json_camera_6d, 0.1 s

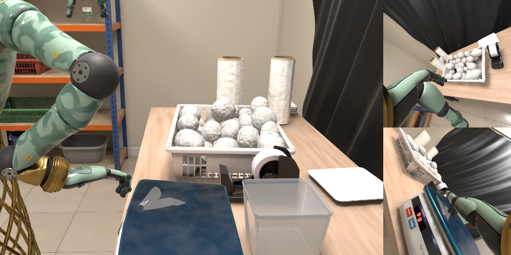R -162 152 715, 38 84 39, 80 -51 31, 0, tips 54 80 67, 19 67 88, 4 70 93. L -257 -282 889, -1 95 32, -68 23 -70, 81, tips 13 10 103, 18 -89 104, 3 -89 105. Camera 502, 1 -95 -32
{"right": {"position": [-0.162, 0.152, 0.715], "rotation": [-0.464, -0.193, 0.864, 0.798, -0.515, 0.314], "gripper": 0.000, "thumb": [0.054, 0.080, 0.067], "index": [0.019, 0.067, 0.088], "middle": [0.004, 0.070, 0.093]}, "left": {"position": [-0.257, -0.282, 0.889], "rotation": [0.734, 0.222, -0.642, -0.680, 0.225, -0.698], "gripper": 0.081, "thumb": [0.013, 0.010, 0.103], "index": [0.018, -0.089, 0.104], "middle": [0.003, -0.089, 0.105]}}

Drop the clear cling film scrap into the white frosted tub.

{"right": {"position": [-0.149, 0.141, 0.716], "rotation": [-0.383, -0.246, 0.890, 0.867, -0.429, 0.255], "gripper": 0.000, "thumb": [0.054, 0.080, 0.067], "index": [0.019, 0.067, 0.088], "middle": [0.004, 0.070, 0.093]}, "left": {"position": [-0.258, -0.281, 0.887], "rotation": [0.734, 0.222, -0.642, -0.679, 0.226, -0.698], "gripper": 0.081, "thumb": [0.013, 0.010, 0.103], "index": [0.018, -0.089, 0.104], "middle": [0.003, -0.089, 0.105]}}
